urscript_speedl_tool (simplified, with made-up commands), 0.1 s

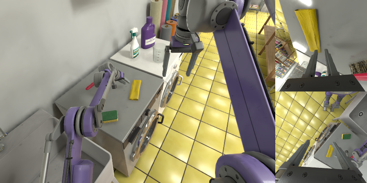R 147 341 416, 0 100 0, -100 0 -2, 80. L -81 697 743, 41 82 41, -91 41 9, 24. Camera 1609, 0 73 68, 100 0 0

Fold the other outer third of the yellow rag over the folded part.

right: speedl(in_tool([0.000, 0.000, 0.000, 0.00, 0.00, 0.00]), a=5)
right: rq_move(0)
left: speedl(in_tool([-0.055, -0.045, -0.104, -0.61, 0.01, 0.32]), a=5)
left: rq_move(179)
